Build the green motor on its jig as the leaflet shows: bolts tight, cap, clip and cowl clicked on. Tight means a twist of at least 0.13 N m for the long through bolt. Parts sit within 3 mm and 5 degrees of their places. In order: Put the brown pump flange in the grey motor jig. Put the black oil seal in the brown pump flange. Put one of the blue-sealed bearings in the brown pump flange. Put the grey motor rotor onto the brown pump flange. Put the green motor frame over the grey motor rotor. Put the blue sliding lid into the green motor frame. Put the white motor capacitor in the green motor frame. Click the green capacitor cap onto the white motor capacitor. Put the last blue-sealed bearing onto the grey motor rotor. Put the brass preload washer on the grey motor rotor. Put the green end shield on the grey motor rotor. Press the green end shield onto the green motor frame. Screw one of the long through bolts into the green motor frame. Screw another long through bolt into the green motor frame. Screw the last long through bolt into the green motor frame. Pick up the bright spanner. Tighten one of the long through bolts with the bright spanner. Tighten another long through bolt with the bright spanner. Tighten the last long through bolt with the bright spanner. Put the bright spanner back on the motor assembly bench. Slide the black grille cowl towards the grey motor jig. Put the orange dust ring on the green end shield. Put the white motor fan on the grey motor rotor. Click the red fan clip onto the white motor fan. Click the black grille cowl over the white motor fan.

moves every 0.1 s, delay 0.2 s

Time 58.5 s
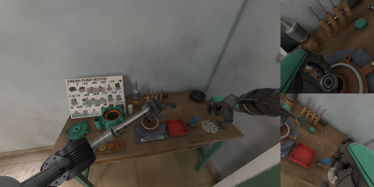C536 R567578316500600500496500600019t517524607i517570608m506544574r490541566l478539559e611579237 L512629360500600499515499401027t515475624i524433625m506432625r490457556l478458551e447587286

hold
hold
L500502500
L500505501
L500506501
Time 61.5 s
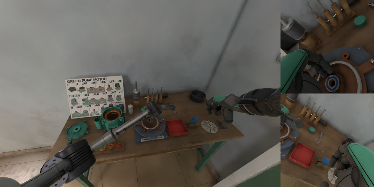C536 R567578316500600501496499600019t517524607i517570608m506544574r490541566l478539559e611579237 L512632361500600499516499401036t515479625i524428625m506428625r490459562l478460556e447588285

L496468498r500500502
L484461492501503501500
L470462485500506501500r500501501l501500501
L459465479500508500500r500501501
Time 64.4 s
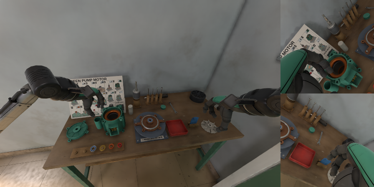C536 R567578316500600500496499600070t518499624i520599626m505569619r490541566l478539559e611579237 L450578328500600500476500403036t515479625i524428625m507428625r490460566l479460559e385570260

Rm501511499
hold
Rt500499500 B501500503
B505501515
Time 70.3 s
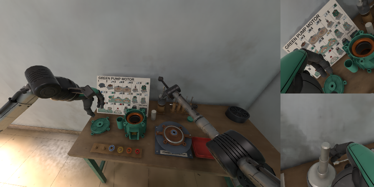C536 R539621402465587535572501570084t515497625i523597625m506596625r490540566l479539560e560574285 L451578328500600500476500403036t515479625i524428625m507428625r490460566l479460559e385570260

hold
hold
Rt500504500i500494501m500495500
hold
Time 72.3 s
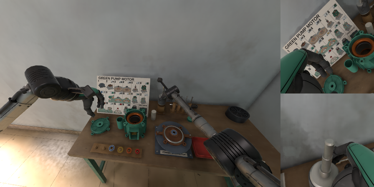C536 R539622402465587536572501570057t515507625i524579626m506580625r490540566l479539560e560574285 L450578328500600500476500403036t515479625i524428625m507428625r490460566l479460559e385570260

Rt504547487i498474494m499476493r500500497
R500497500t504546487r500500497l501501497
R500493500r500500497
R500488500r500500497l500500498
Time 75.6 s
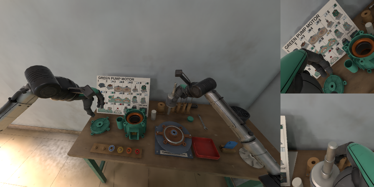C536 R544592364455587520543501590054t511510624i524577626m506579626r490543556l478542551e593583262 L450578328500600500476500403036t515479625i524428625m507428625r490460566l479460559e385570260

R506494457499487500500e525494468
R504502466499490501500e518496472
R503510481499494501500e510499480
R502514492e503502488
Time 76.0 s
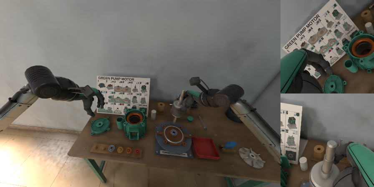C536 R546589344452587511524501597054t513509625i524577626m506579626r490543556l478542551e604582248 L450578328500600500476500403036t515479625i524428625m507428625r490460566l479460559e385570260

R501509499e500501495
R501501499499500500500e500500499
Rt506547486e501499501
hold
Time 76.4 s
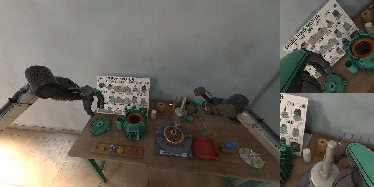C536 R547596339451587508519502598054t513509625i524577626m506579626r490543556l478542551e606583242 L450578328500600500476500403036t515479625i524428625m507428625r490460566l479460559e385570260

hold
hold
hold
R501496499
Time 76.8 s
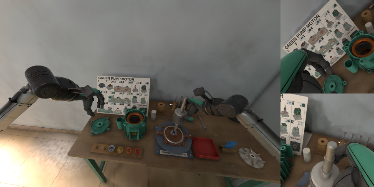C536 R547595339451587507519503598054t511509624i524577626m506579626r490543556l478542551e606583242 L450578328500600500476500403036t515479625i524428625m507428625r490460566l479460559e385570260

hold
hold
Rt509547487
hold
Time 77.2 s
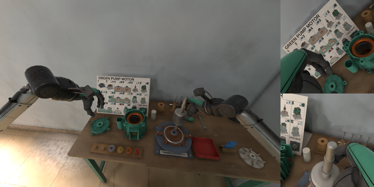C536 R547596339451587507519503598054t511509624i524577626m506579626r490543556l478542551e606583242 L450578328500600500476500403036t515479625i524428625m507428625r490460566l479460559e385570260

hold
R499495499
R498497499499500499500
R498497499
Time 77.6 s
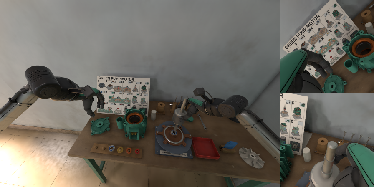C536 R547596339451587507519503598054t511509625i524577626m506579626r490543556l478542551e606583242 L450578328500600500476500403036t515479625i524428625m507428625r490460566l479460559e385570260

Rt509547486
R500494499
hold
hold
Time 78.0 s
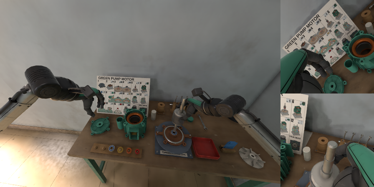C536 R546596339452587506519503598054t512509625i524577626m506579626r490543556l478542551e606583242 L450578328500600500476500403036t515479625i524428625m507428625r490460566l479460559e385570260

R501496498
R501498498
R501500499
R500501499
R500501499
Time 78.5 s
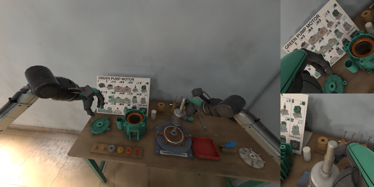C536 R546597339452587506519504598054t513509625i524577626m506579626r490543556l478542551e606583242 L450578328500600500476500403036t515479625i524428625m507428625r490460566l479460559e385570260

R500501498
R501501498
R501501498
R501501499
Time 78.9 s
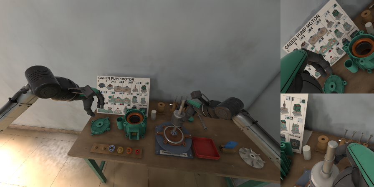C536 R546600339452587506519503598054t513509625i524577626m506579626r490543556l478542551e605584241 L450578328500600500476500403036t515479625i524428625m507428625r490460566l479460559e385570260

R500501499
R500501498
R500500498
R501500498
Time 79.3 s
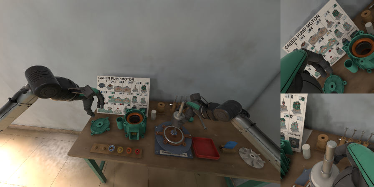C536 R546602339452587506519503598054t512509625i524577626m506579626r490543556l478542551e605585240 L450578328500600500476500403036t515479625i524428625m507428625r490460566l479460559e385570260

R500500499
R501502499
R500501499
R501501498
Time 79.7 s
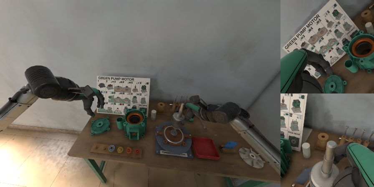C536 R546605339452587506519503598054t512509625i524577626m506579626r490543556l478542551e605585240 L450578328500600500476500403036t515479625i524428625m507428625r490460566l479460559e385570260

R500500498
R501500499
R500501499
R500501499
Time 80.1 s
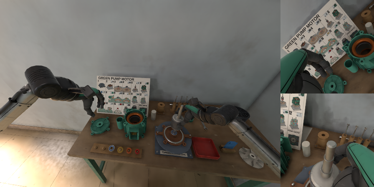C536 R546607339452587506519503598054t512509625i524577626m506579626r490543556l478542551e605586239 L450578328500600500476500403036t515479625i524428625m507428625r490460566l479460559e385570260

R500501498
R501500498
R501501498
R500500499
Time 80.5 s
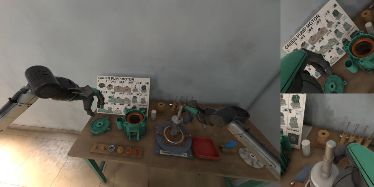C536 R546610339452587506519503598054t512509625i524577626m506579626r490543556l478542551e604586238 L450578328500600500476500403036t515479625i524428625m507428625r490460566l479460559e385570260

R500501499
R500500499
R501501499
R500500499
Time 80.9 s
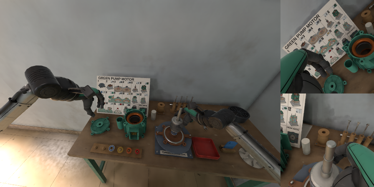C536 R546612339452587506519503598054t513509625i524577626m506579626r490543556l478542551e604587237 L450578328500600500476500403036t515479625i524428625m507428625r490460566l479460559e385570260

R500501499
R500500499
R501501498
R500500498
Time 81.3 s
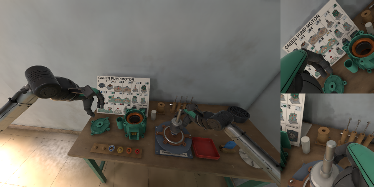C536 R546615339452587506519503598054t513509625i524577626m506579626r490543556l478542551e603587237 L450578328500600500476500403036t515479625i524428625m507428625r490460566l479460559e385570260

R500501499
R500500499
R501501499
R501502499
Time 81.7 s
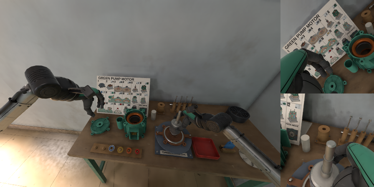C536 R546617339452587506519503598054t513509625i524577626m506579626r490543556l478542551e603588236 L450578328500600500476500403036t515479625i524428625m507428625r490460566l479460559e385570260

R500495499
hold
hold
hold
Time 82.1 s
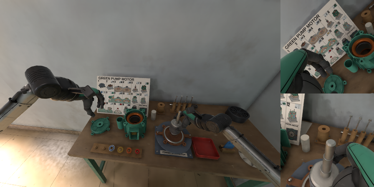C536 R547617339452588506519503598054t513509625i524577626m506579625r490543556l478542551e603588237 L450578328500600500476500403036t515479625i524428625m507428625r490460566l479460559e385571260

hold
hold
R499499499t506536493i498481496m499482495
Rt502513499i499494499m500494499
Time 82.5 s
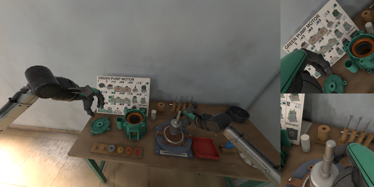C536 R546617339452587506519503598054t513509625i524577626m506579625r490543556l478542551e603588236 L450578328500600500476500403036t515479625i524428625m507428625r490460566l479460559e385570260

Rt500499500i500501500m500501500
R500499499t500499500i500501500
Rt501499500i500502500m500501500
Rt501499500i500502500m500502500
